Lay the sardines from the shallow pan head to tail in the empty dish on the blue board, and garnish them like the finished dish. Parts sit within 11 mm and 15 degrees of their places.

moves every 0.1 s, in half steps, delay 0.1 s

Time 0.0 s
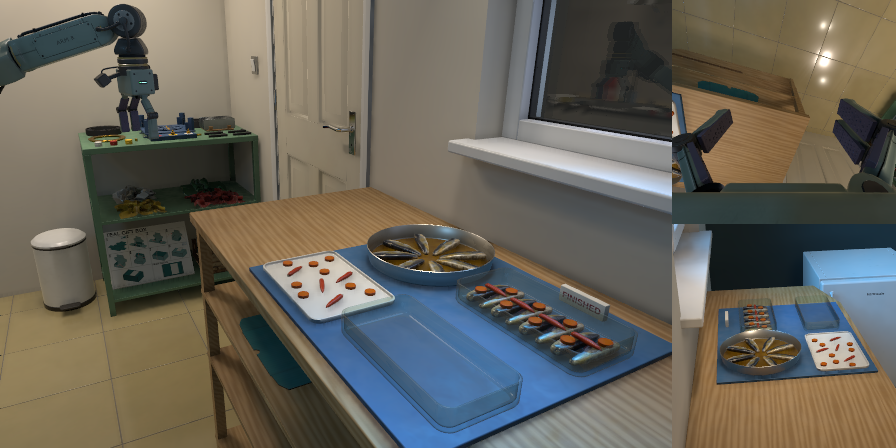C519 R387550547500600500432500573120e304519527

hold
Re502510507
Re507528519
Re513542529
Re510534522
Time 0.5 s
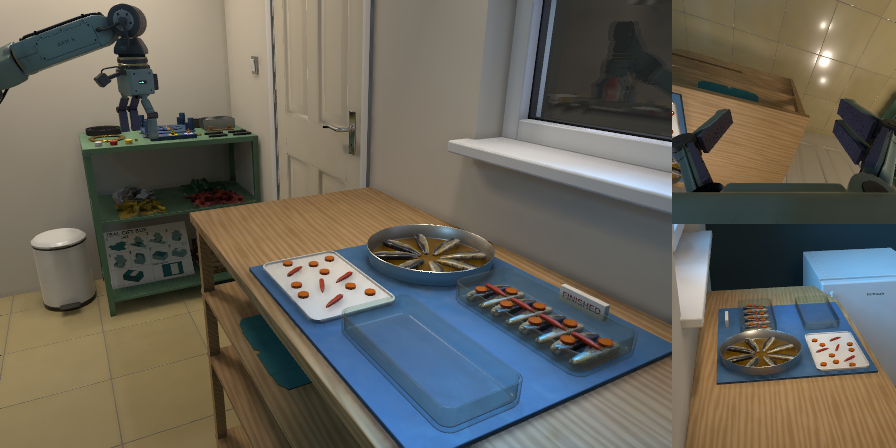C519 R387550547500600500432500574120e305522529

hold
hold
hold
hold
B501499500
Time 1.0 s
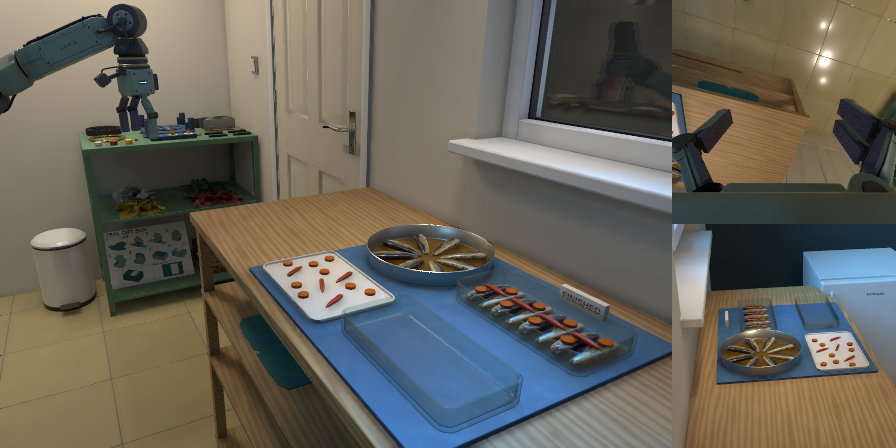C519 R387550547500600500432500573120e306526531

B506496500
B515490500
B525483500
B535477500
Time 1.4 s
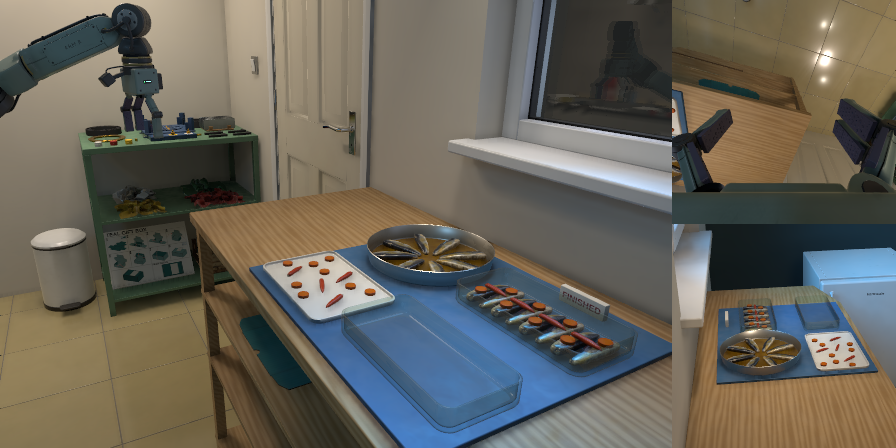C519 R391549547500600500432500573120e309526532

B544472499
B550467499
B554464499
B557462500
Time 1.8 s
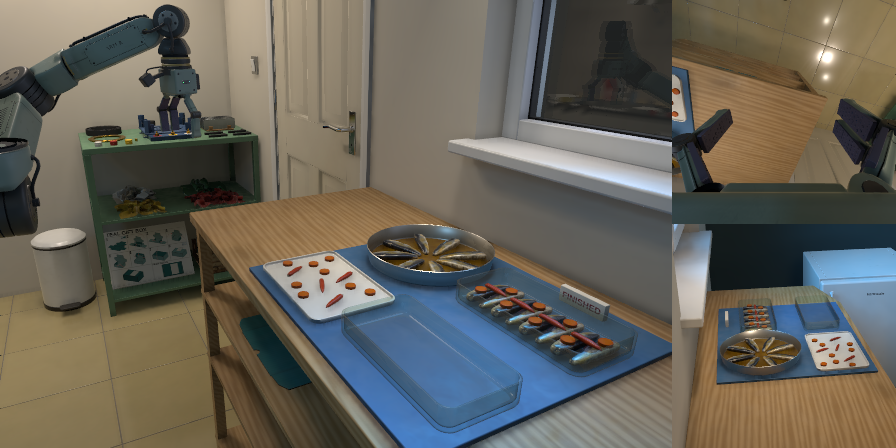C519 R413550551500600500432500574120e329526535

B558462500
B556463500
B554464499
B548468499
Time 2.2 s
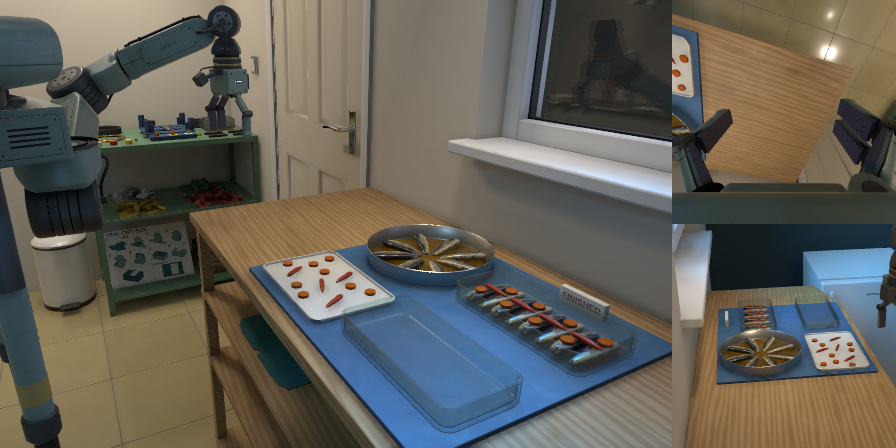C519 R441550555500600500432500574120e357526539

B541473499
B531479500
B522485500
B512492500
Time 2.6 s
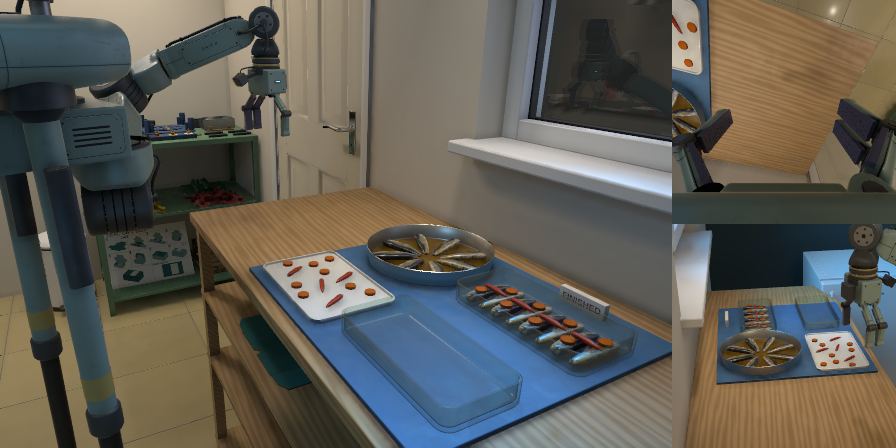C519 R462550558500600500432500574120e381526543

hold
hold
hold
hold
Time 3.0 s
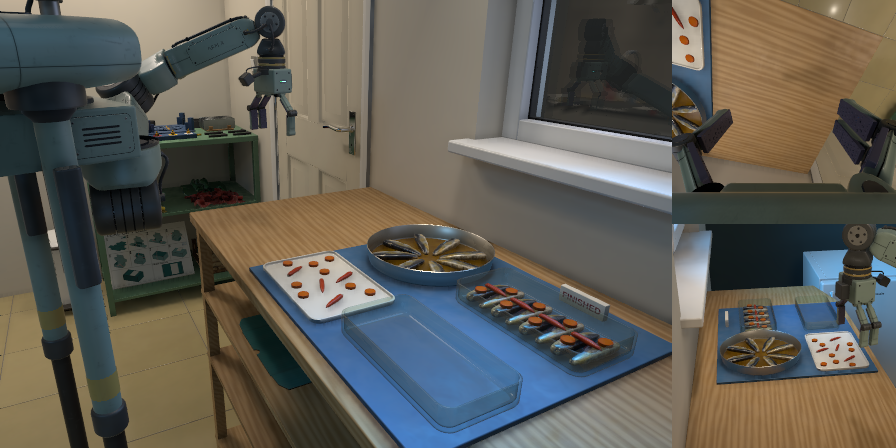C519 R462550558500600500432500574120e382526543

hold
hold
hold
R514504487
R532508476500502500494
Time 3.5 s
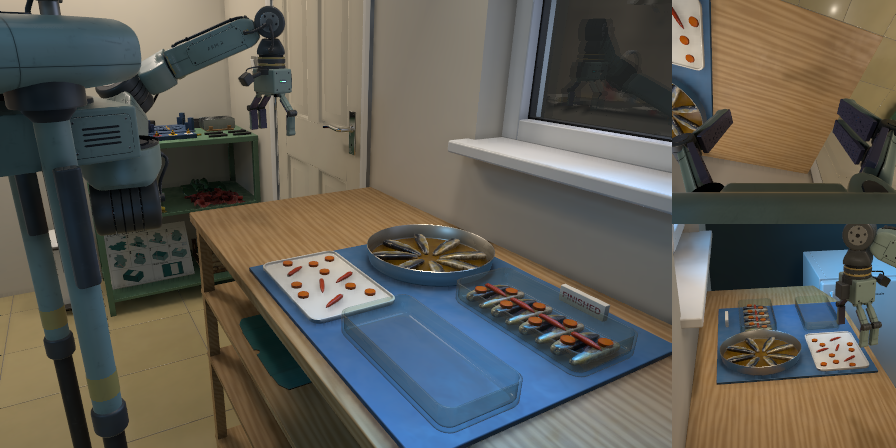C519 R462550558500600500432500574120e382526543

R555514468500506500500
R570520466500510500485e555494511
R584524461500514500500e567496513
R593526456500516500487e578498511
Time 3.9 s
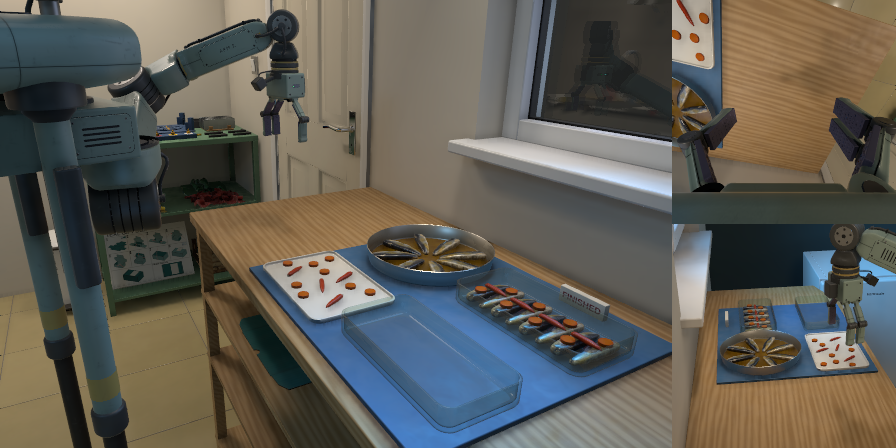C519 R472552553500600500435500576109e389526545

R598528453500518500500e586502512
R598528453501518498485e587504508
R596528452501518498500e588508504
R597528450501518498485e592510499
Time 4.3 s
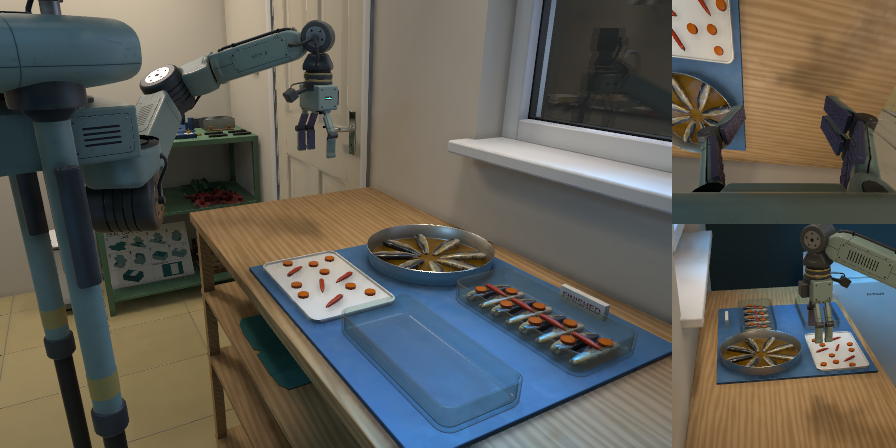C519 R492558543499600500445500584093e407525547

R599528451501520498500e593508493
R596528452501520498487e593508487
R599530451499518498500e597512481
R600530449498518499486e596512475
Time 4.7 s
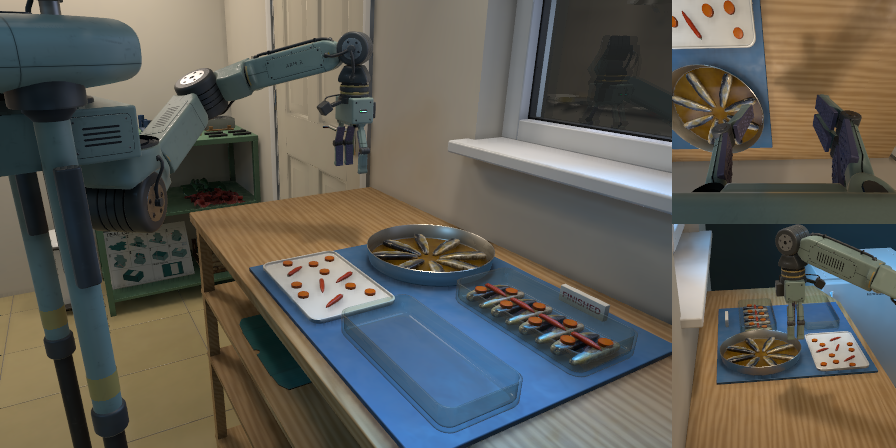C519 R512564533500600500457499590075e426527546

R599528451501518498500
R600528449501518498485
R599530451501518498500
R596532452501518498485e590520453
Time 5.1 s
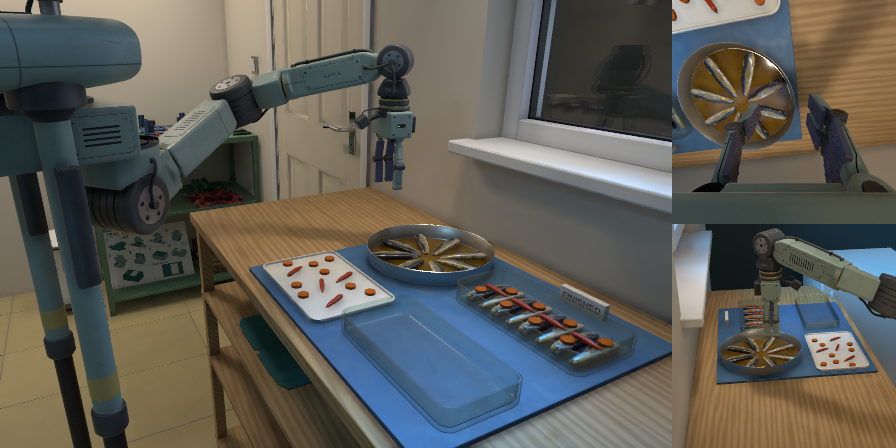C519 R532570523499600500469500595057e447530540

R595534452501518498500e588520446
R595536452501520498487e586524439
R595544452501520498500e585530433
R592550455501518498500e580532429
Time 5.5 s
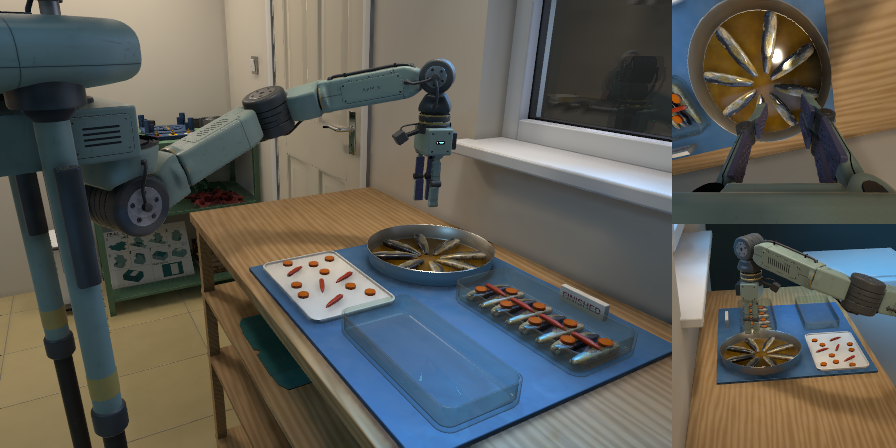C519 R552576512499600500482500598039e466535528

R577554463501512498500
R559554473501508498500
R533546486
R511532497
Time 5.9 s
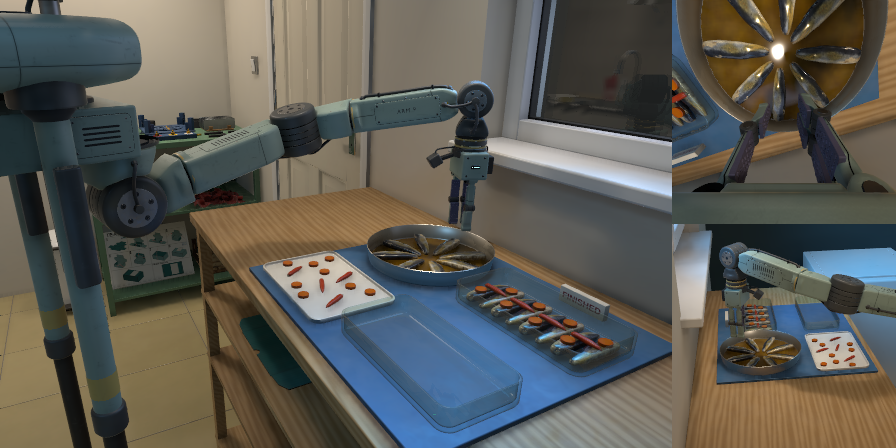C519 R568587504499600500492500600035e480542514

R501516502
hold
hold
R500500500
R500502500
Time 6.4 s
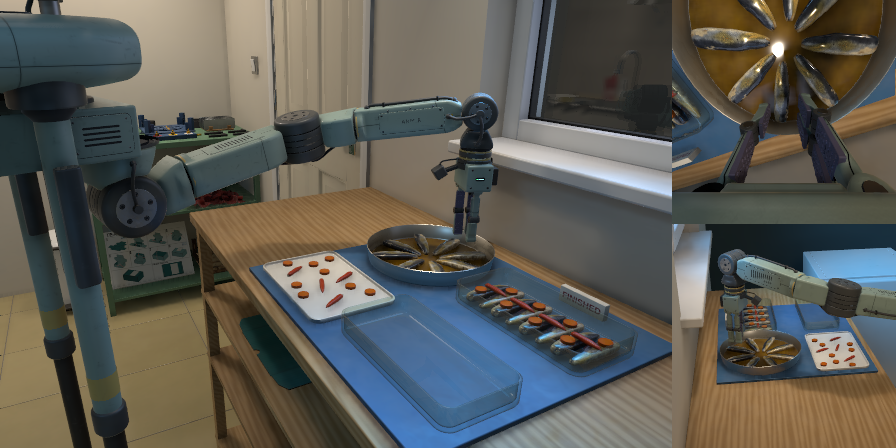C519 R570591504500600500492500600035e481544514

R501508498
R499516496500502500500
R499528496500504500500
R501536496500506500500
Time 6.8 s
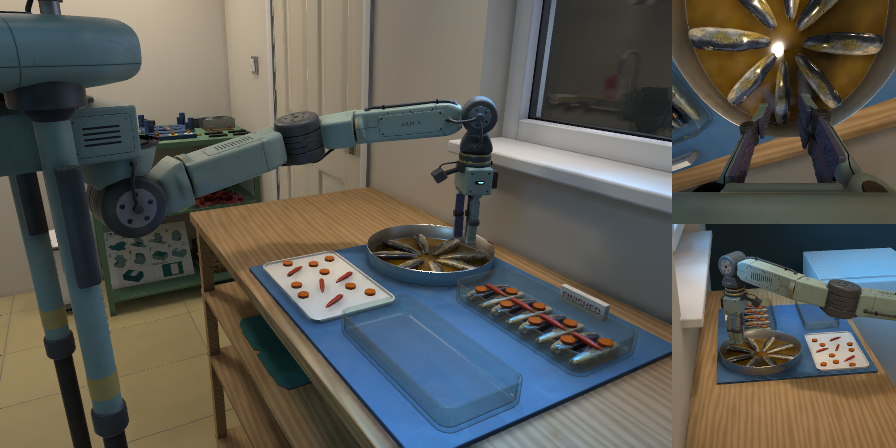C519 R570594503500600500493500600035e481545515

R501538496
R501530498e496508505
R500522500
R499512502
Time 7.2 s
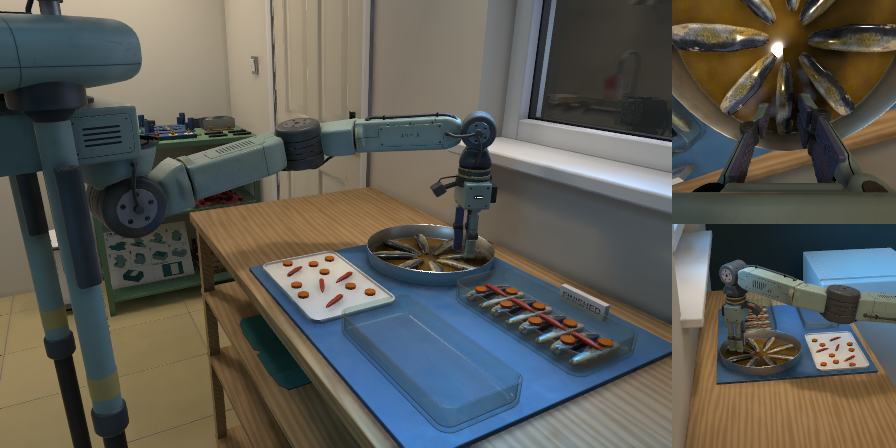C519 R570601503500600500495500600035e481549516

hold
hold
hold
R500500500500500500486
hold
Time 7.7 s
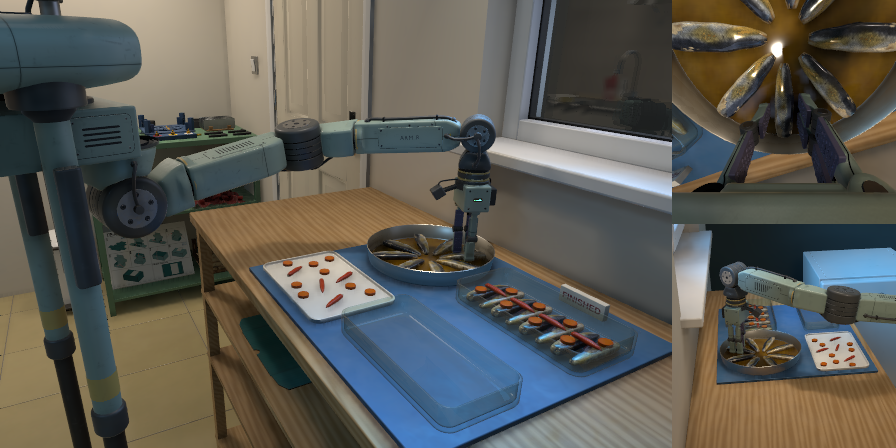C519 R570602503500600500495500600035e481549516

hold
hold
hold
hold
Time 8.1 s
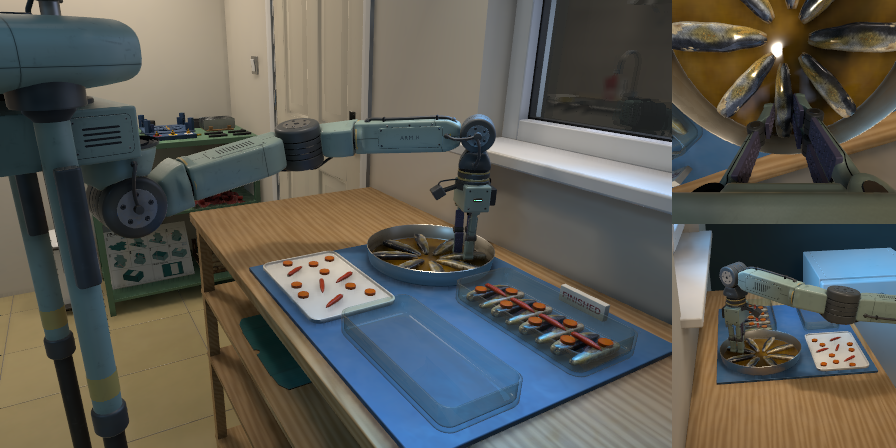C519 R570602503500600500495500600022e481549516

R500492500
R500480500
R500460494
R497436482498498499500
R491432458498494499500
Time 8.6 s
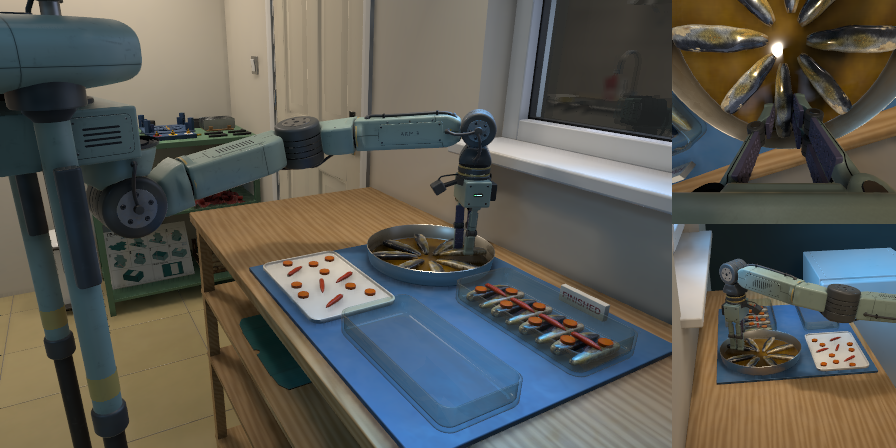C519 R570598503500600500495500600022e481547516

R484450425496492499500e496470493
R478476400496490499500e497478495
R476492392494488500500e500488494
R475500389494486500500e505496491
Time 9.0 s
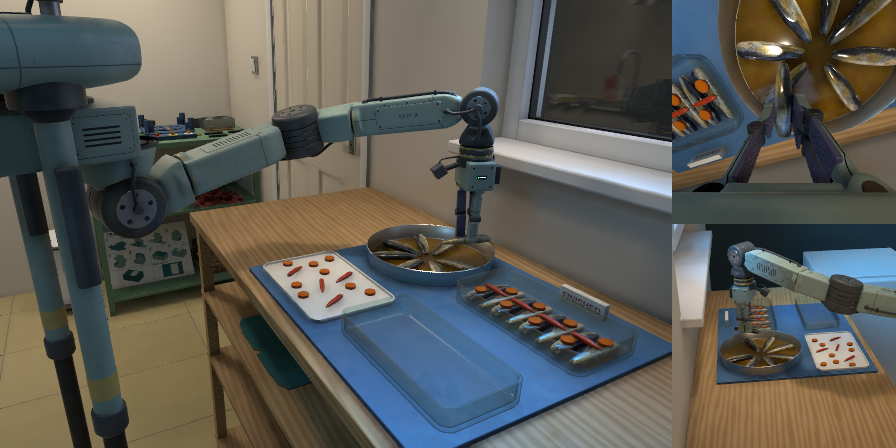C519 R567587489501600498490502599022e480542514

R477500390492488500500e508498488
R476500387492488500500e511496482
R475500389492488500500
R476500392494488498500
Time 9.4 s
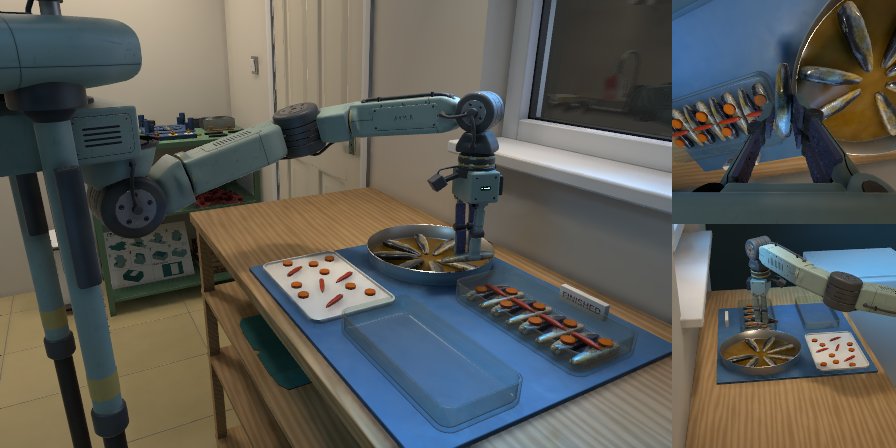C519 R562587466502600493481507598022e482541512

R476500392494488498500
R475500389492486498500e517496468
R476500392492486498500e516492465
R476500392494488498500e518492457
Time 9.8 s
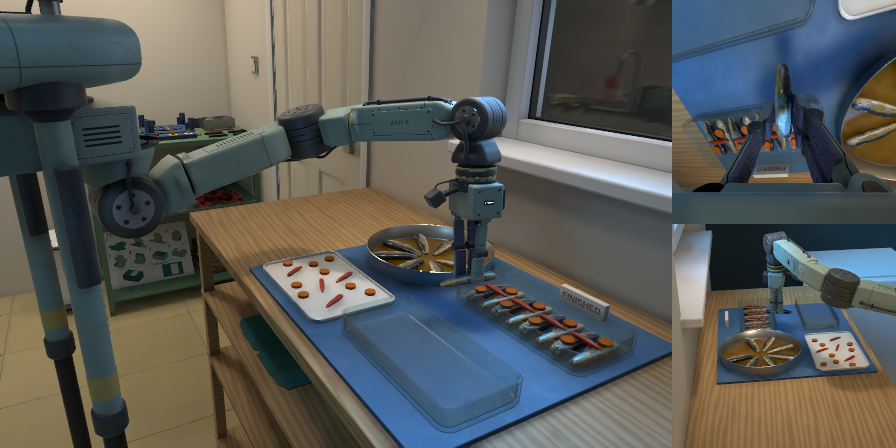C519 R557588443504599490472511595022e485540506

R475500389494488498500e519496453
R475500389492488498500e520496450
R477500390492488498500e519498447
R475500391494488498500e518498443
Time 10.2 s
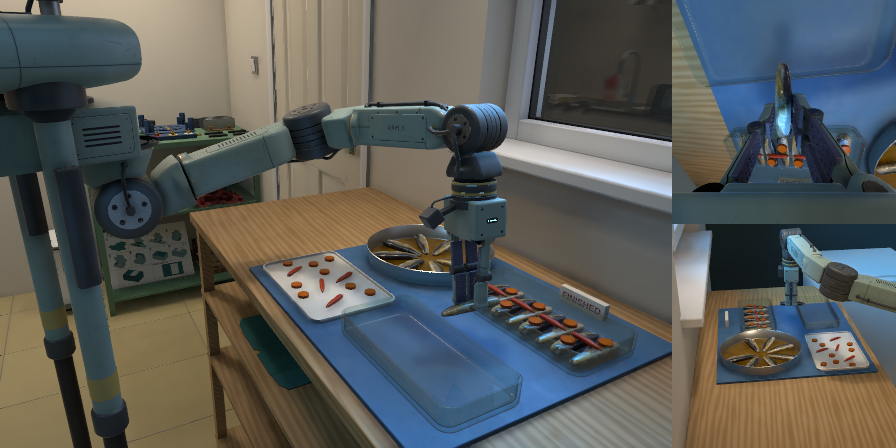C519 R552587421506599486464515592022e489539496

R475502389494488498500e515494440
R477506398494490498500
R480512409495492496500
R487520436497494497500
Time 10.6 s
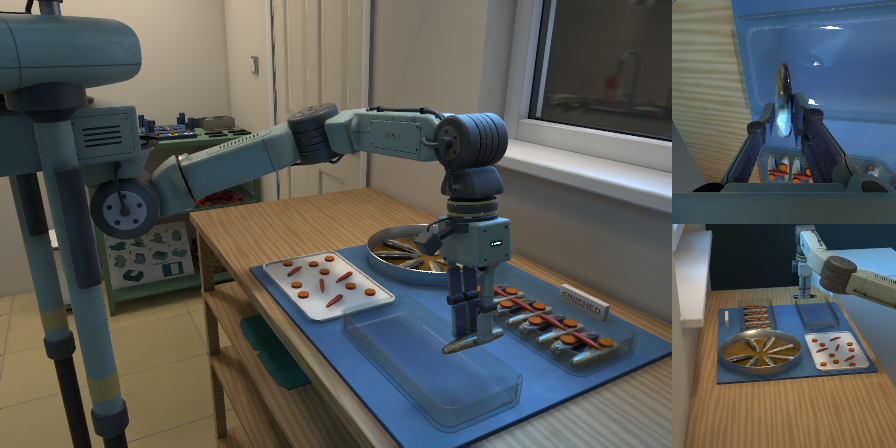C519 R546588396509598483456519588022e493539481

R493522465
R499520489
hold
hold
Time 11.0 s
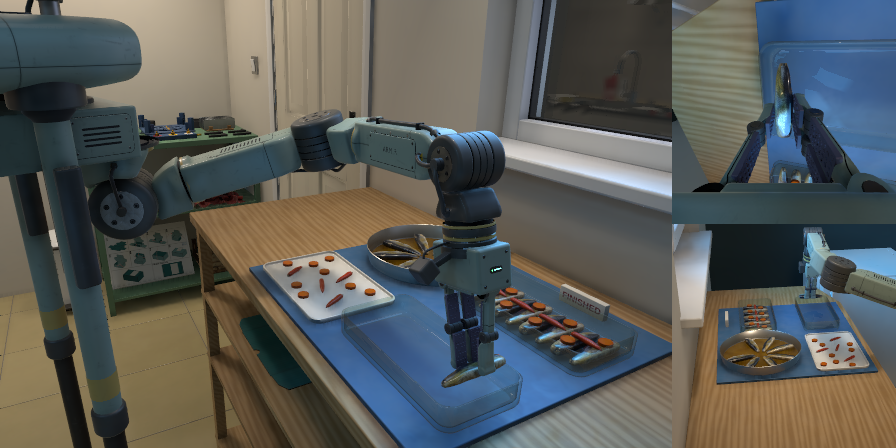C519 R545592389510598482454521586022e494540479

hold
hold
R499506498
R499514496
R500526494
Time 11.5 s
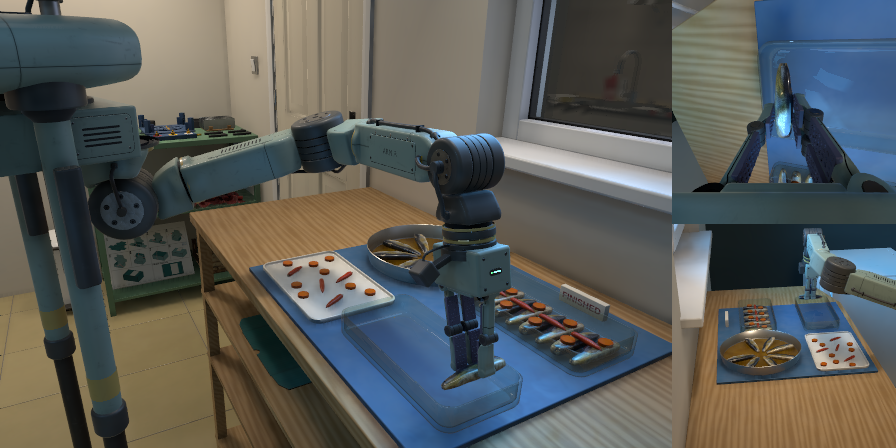C519 R545593389510598482454521586022e494541479

R502532494e502510499
R502532494
R502526494
R501518496
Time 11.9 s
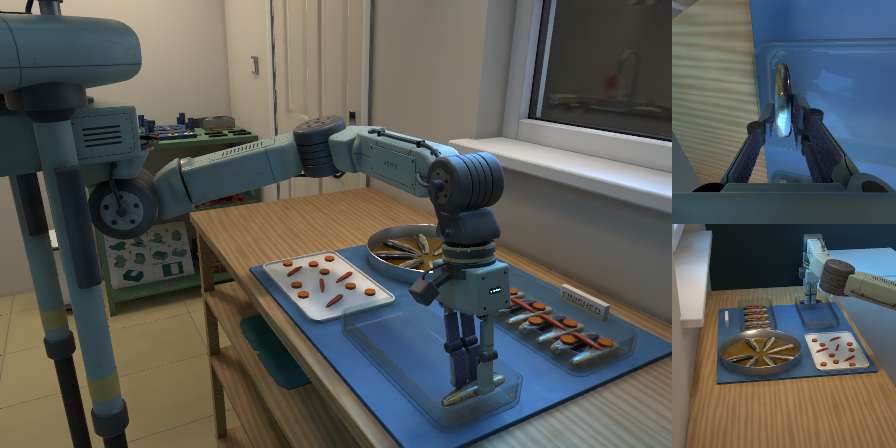C519 R545599388510598482454521587022e495544478

R502512499500500500504
hold
R500498500
R499488502
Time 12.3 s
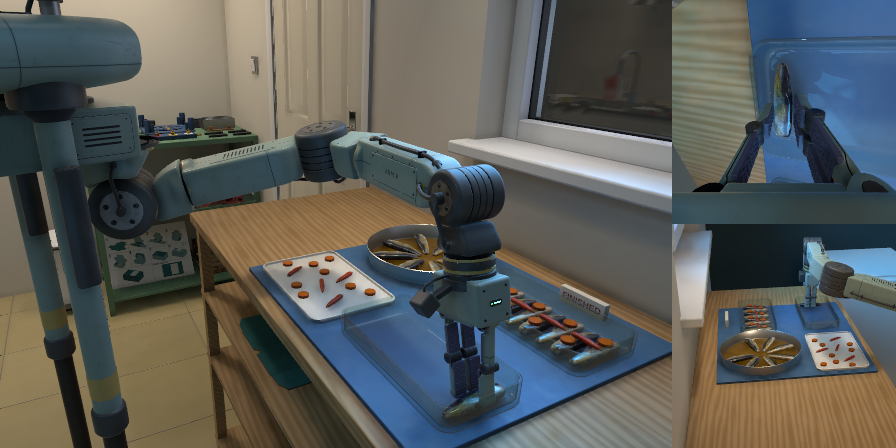C519 R545601388510598482454521587026e495544478

R498474508
R496454528499492502500
R497444549501484502500e484462533
R502456575505474504500e478462548
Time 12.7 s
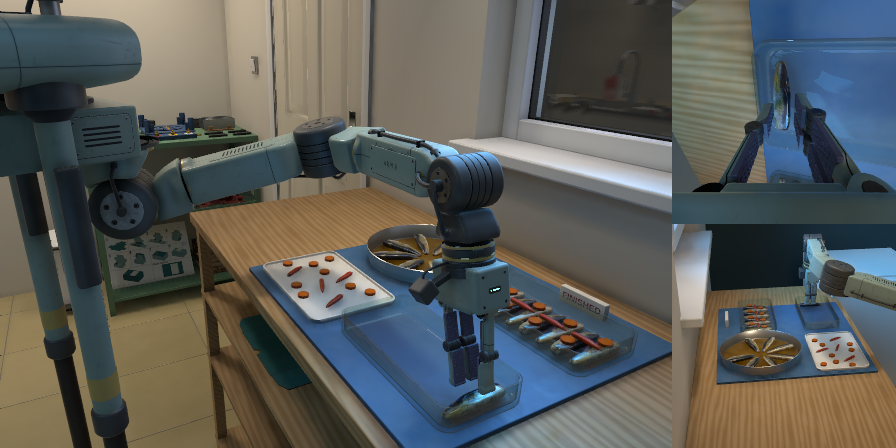C519 R545596390510598482453521586026e494542480

R504474597507466504503e475468559
R505492607505460505500e475480568
R508498610505460505503e473484567
R508500610505460505500e478502564
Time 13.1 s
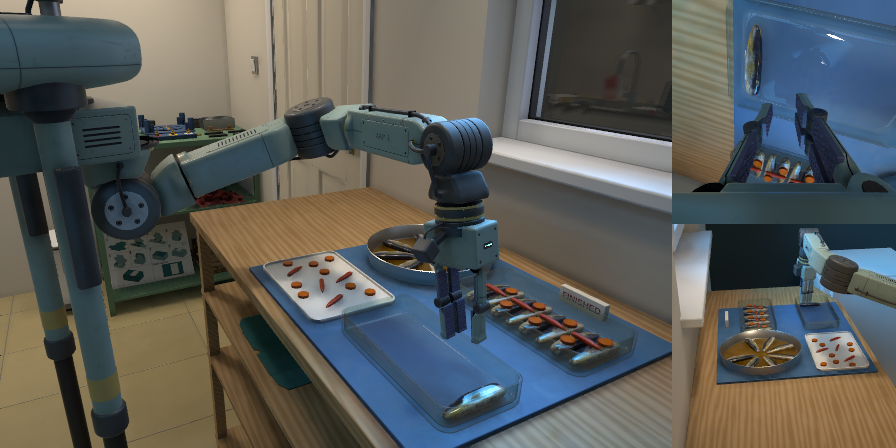C519 R545590408511599487434517573029e489536491

R507500608507462506500e481516561
R507500608506462508500e478512556
R510500607504462507503e473500553
R508502606504462507500e469494550
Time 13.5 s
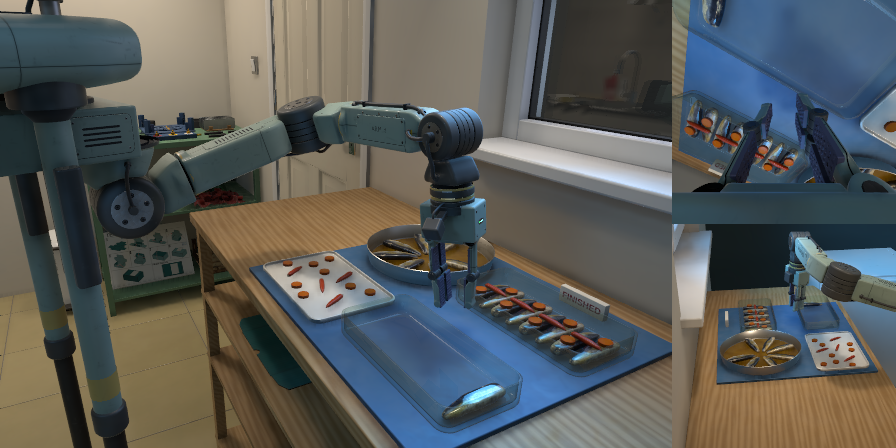C519 R547590433509599494414511550031e483537507

R508500610504460507500e468492547
R509500608502460507500e469494543
R510500611502460507500
R508500610502462507500
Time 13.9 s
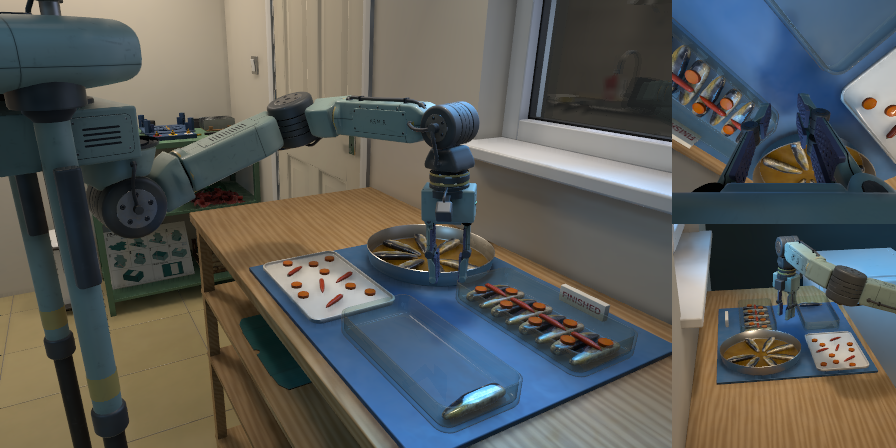C519 R549590453506600498404506527033e478536514

R508502604502464507503
R507506600502466507500
R506510583501476504500e481500522
R505512557501486502500
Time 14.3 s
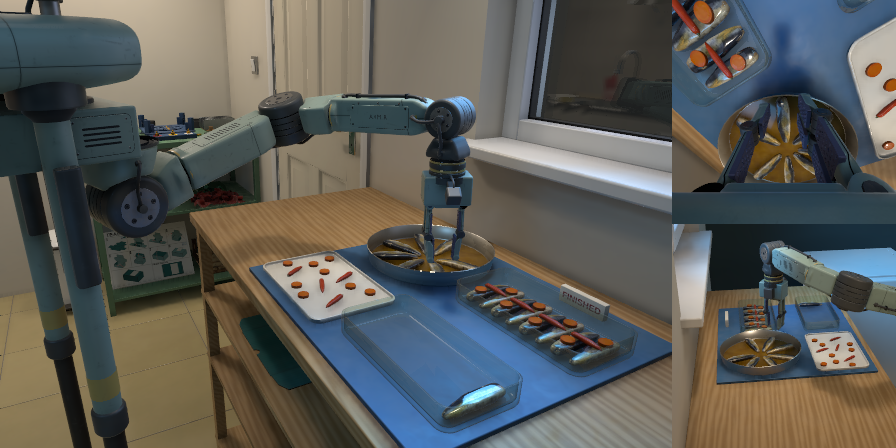C519 R550590475501600500400501501036e473537522

R503510532
R501508511
R501504502500500500500
hold
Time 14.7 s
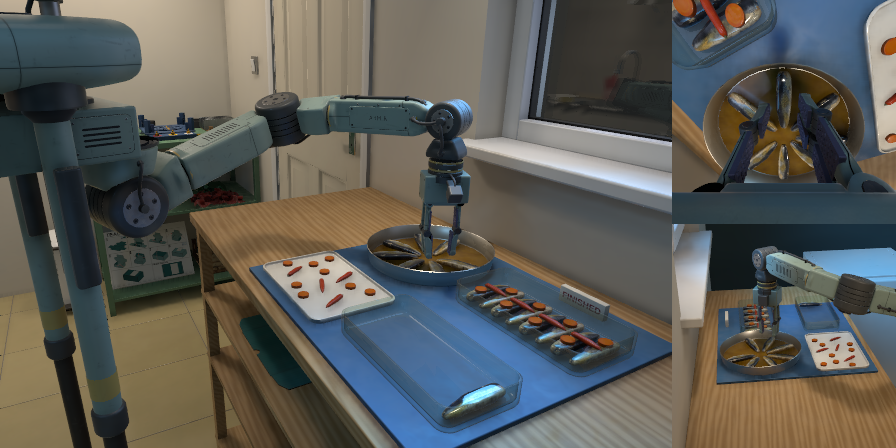C519 R551592483500600500400500495036e471537524

hold
R498506499
R500516500
R501528498
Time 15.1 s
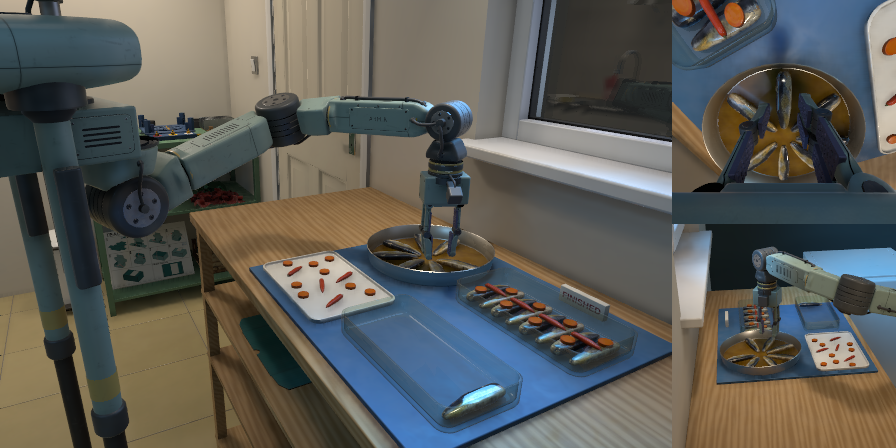C519 R551593483500600500400500495036e471537524

R501534498500498500500
R499532498
R500526500
R500518500
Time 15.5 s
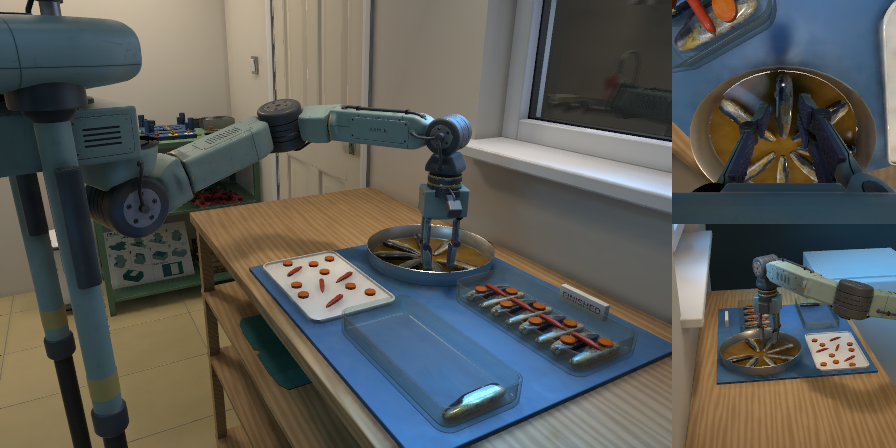C519 R551600483500600500400500494036e471540525

R500512500
hold
hold
R500500500500500500485
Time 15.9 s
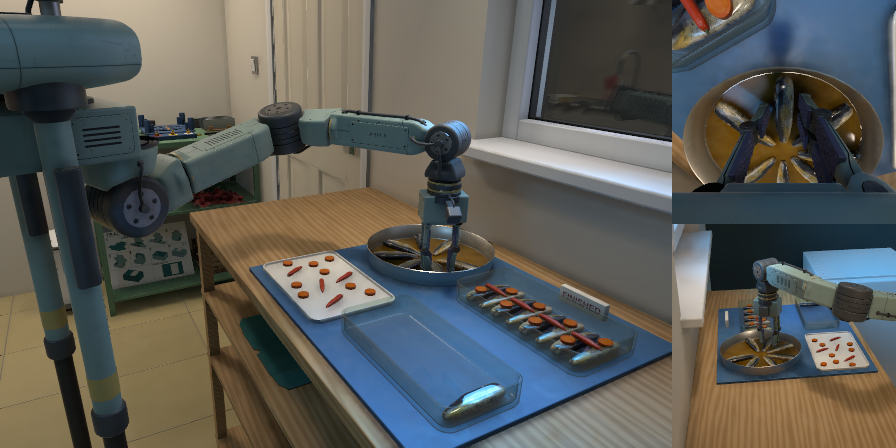C519 R551602483500600500400500494036e471542526

hold
hold
hold
hold
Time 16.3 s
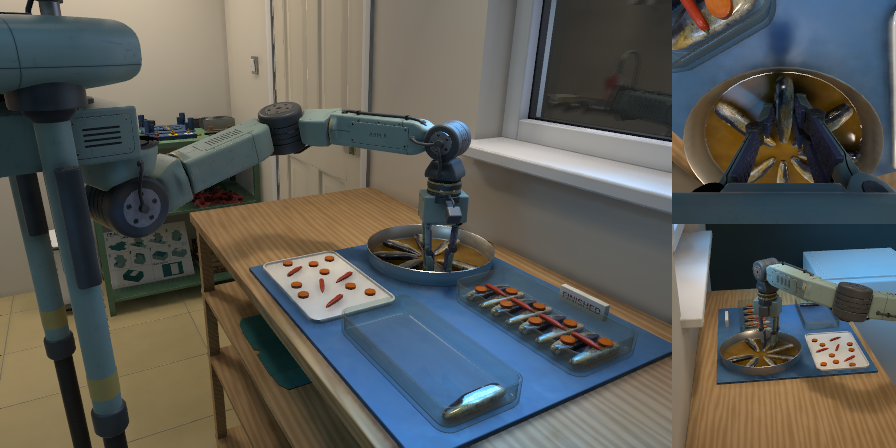C519 R551602483500600500400500494023e471542526

hold
R500498500
R500486500
R501470498500502500500e500482494
R497444487500506500500e499468487
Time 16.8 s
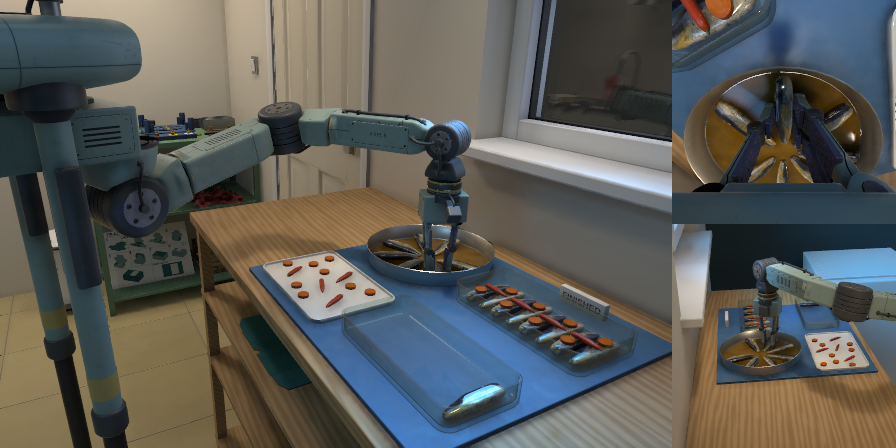C519 R551600483500600500400500494022e471541525

R496430470501512498500e500464484
R490442439499524496500e505472481
R485468413500534494500e513484477
R484486396500540492500e518492474
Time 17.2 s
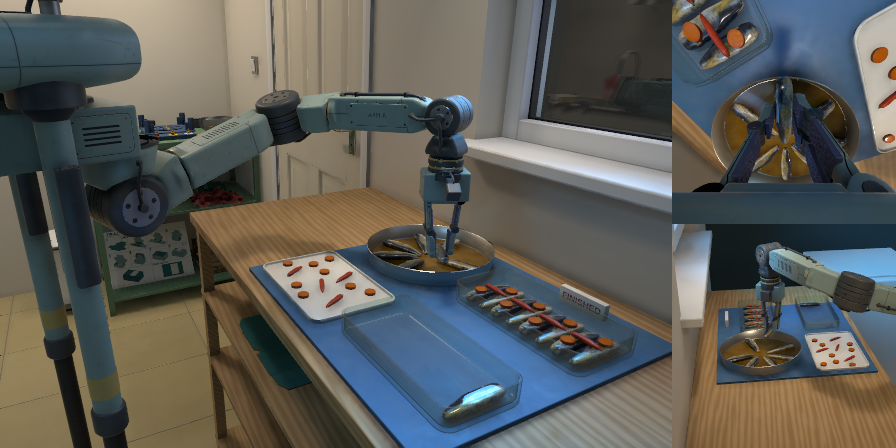C519 R550589477502600500400502503022e471535523

R484496394500540494500e523498471
R484500394498540493500e526500468
R483502391496540493500e526504466
R483500391496540493500e527506464
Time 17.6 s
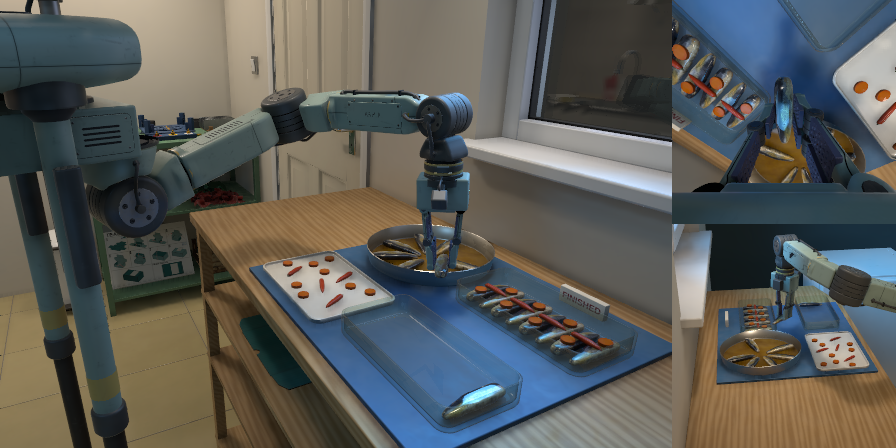C519 R547587455507600498405507531022e476534516

R484500396495540495500e530508461
R484500396495540495500e531508457
R484500396495540495500e530508452
R484500394495540495500e529510448
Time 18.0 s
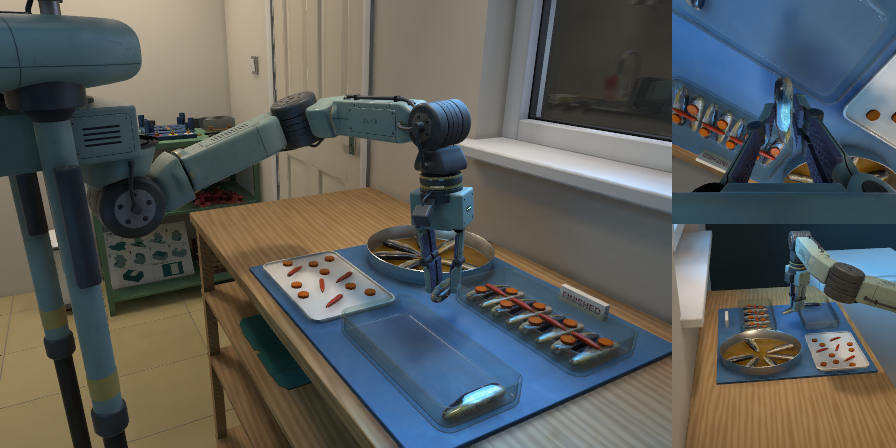C519 R543588433510599493418512557022e482536508

R486500396493540494500e529512448
R486502396493540494500e528514445
R483502398493538496500e526514443
R485510404495532496500e524516442
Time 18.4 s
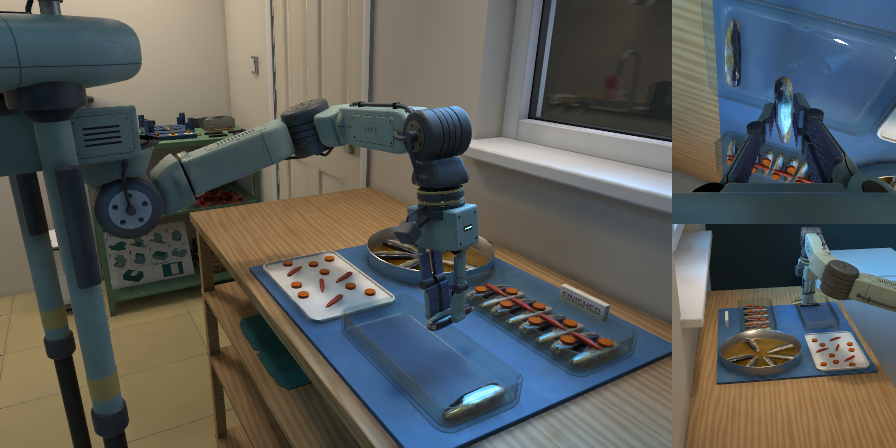C519 R540588411511598487439517577022e488538497

R488514418495524496500e520516450
R493522450496514499500e513516470
R496522478498506499500
R499516496
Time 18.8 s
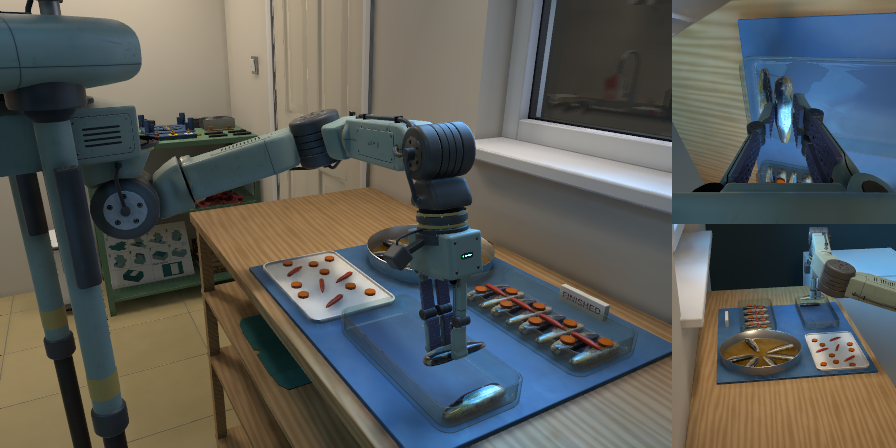C519 R537591394509598482454521586022e492541486

hold
hold
hold
R500506500
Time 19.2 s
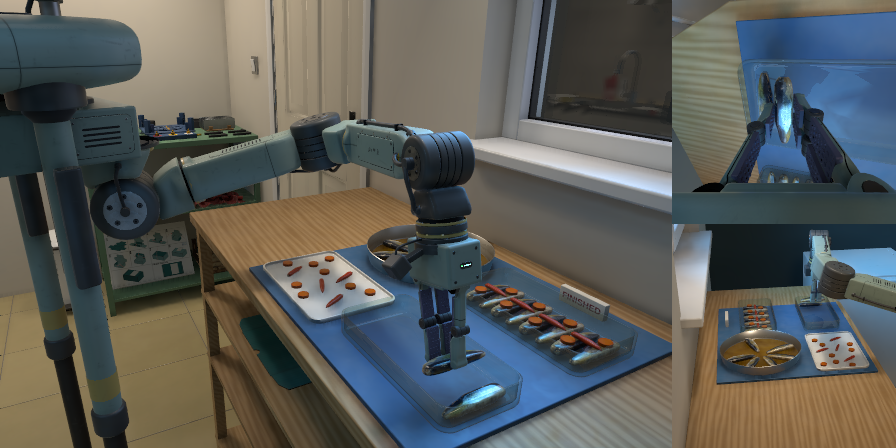C519 R537592394510598481454521586022e492542487

R501514498
R503526497
R504532495500498500500
R502532494
